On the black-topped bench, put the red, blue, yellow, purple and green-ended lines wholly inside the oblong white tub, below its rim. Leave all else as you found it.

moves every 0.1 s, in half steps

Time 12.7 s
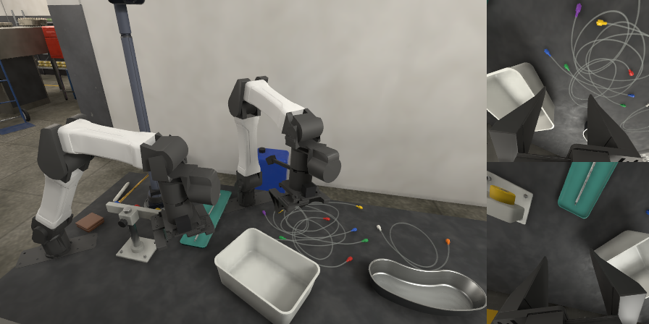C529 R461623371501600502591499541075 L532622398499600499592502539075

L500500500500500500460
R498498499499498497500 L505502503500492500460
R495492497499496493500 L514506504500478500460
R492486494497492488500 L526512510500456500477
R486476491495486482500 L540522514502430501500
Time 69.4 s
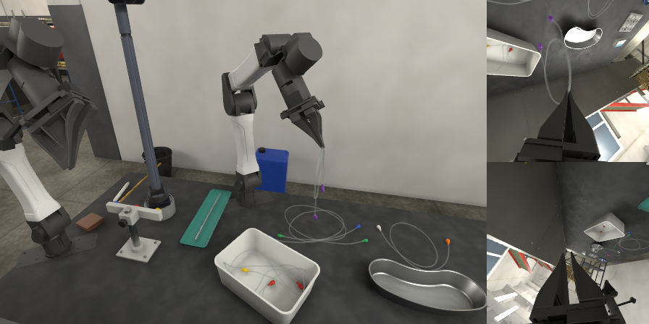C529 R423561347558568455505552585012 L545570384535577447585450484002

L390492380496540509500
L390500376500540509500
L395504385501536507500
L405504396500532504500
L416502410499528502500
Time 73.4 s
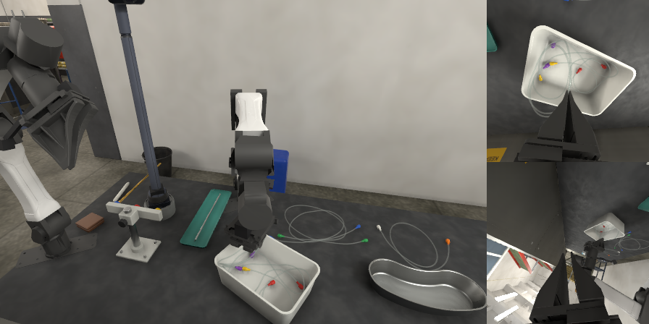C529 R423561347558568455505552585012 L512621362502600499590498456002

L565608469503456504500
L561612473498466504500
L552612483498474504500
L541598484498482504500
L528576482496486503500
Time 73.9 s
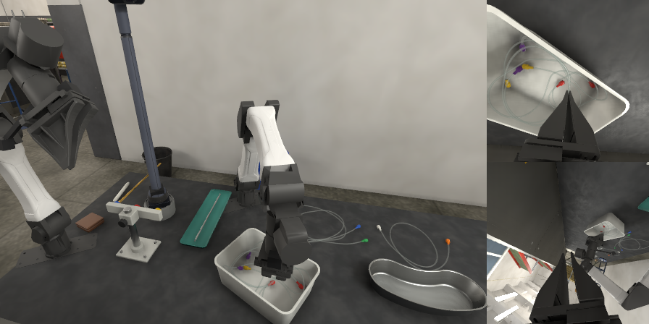C529 R423561347558568455505552585012 L524638360501600502597499476002

L516554481
hold
hold
hold
L498524499
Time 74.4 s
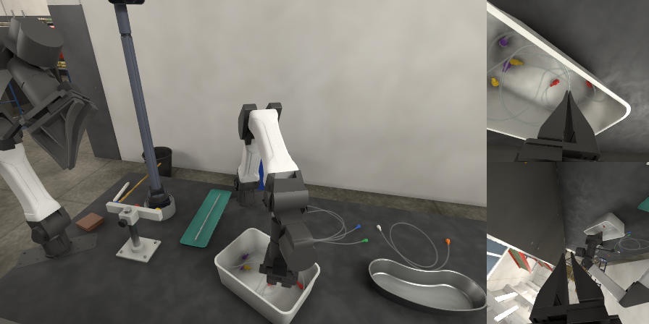C529 R423561347558568455505552585012 L526641358502600499597498477002

hold
hold
hold
hold
L496524503503496504516
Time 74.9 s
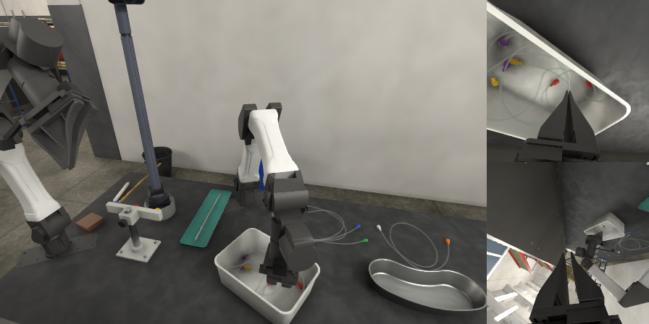C529 R423561347558568455505552585012 L526641358502600499597498477002

hold
hold
hold
L497520501
hold
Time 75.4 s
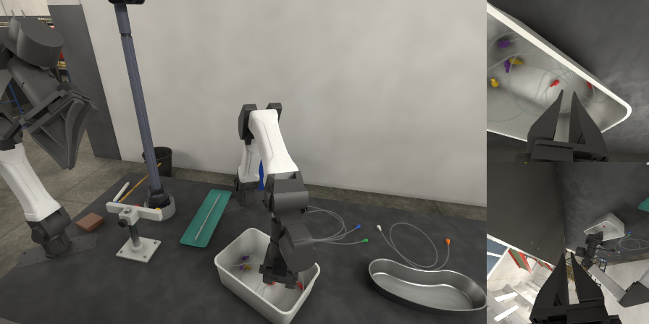C529 R423561347558568455505552585012 L526641358502600499597498477018

hold
hold
L491498505
L483472508
L472432513
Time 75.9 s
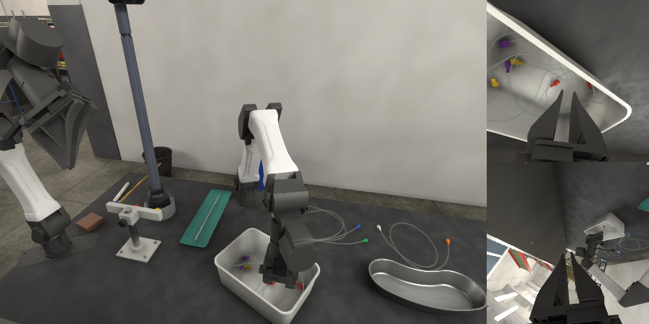C529 R423561347558568455505552585012 L525641358502600499597498477018

L463392518502494505500
L465362528492476503500
L475352544486454502500
L497374567486426502500
L518408579492406503500
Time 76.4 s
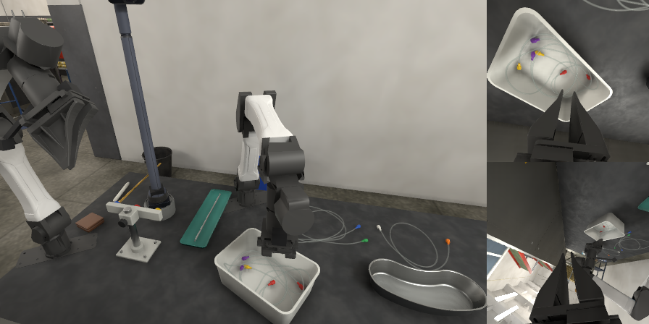C529 R423561347558568455505552585012 L522623362502600494600497494018

L539446582499390506500
L548476582505380509500
L547494584508378511500
L541496581508378511500
L539490578505378509500
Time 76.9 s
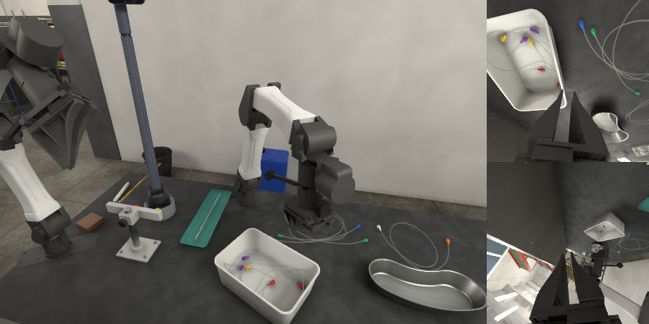C529 R423561347558568455505552585012 L534620376503600498582499558018

L539488573501378507500
L539490571502378505500
L540496570502378505503
L541510563502378505500
L542528557500384504500
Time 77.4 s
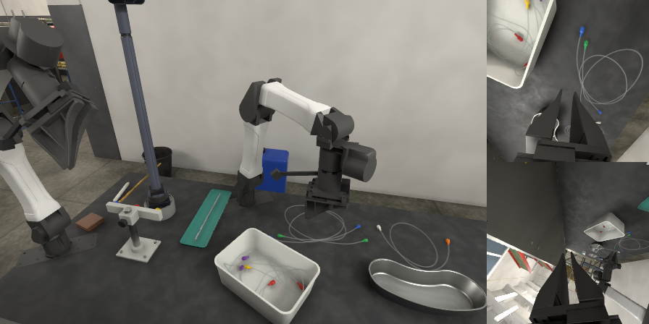C529 R423561347558568455505552585012 L544621389501600501525498597021

L533562538498406504500
L526594510496434500500
L519612487491460496500
L516616476
L518606471
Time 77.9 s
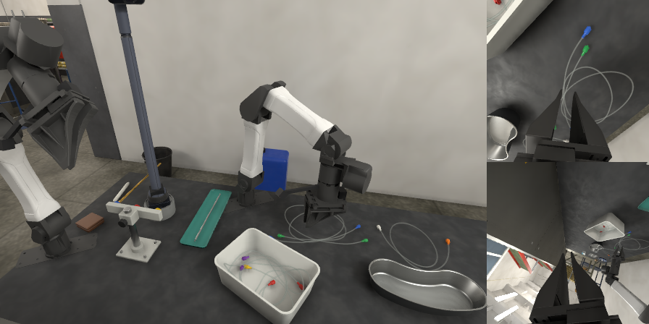C529 R423561347558568455505552585012 L546637395497600505493495600021

L517596473
L516574475
hold
hold
hold
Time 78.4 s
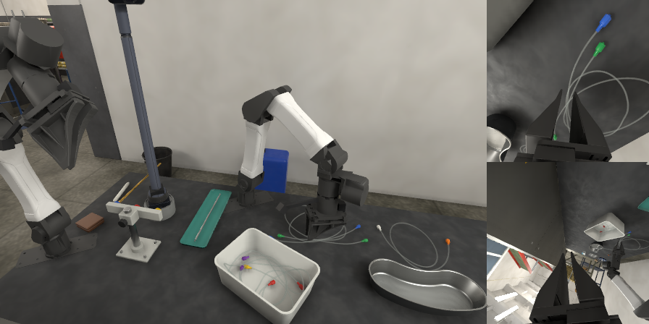C529 R423561347558568455505552585012 L548646392501600501491499600021

L500520482
L497524479496496503500
L494528475496498505500
L494530475
L493530477
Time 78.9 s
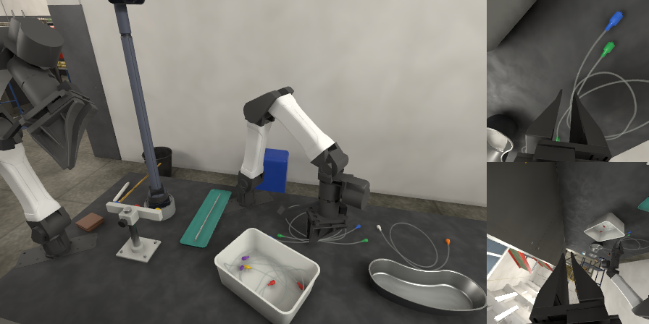C529 R423561347558568455505552585012 L548647390501600500491500600021

L494528484
L493526488
hold
L492520494
hold
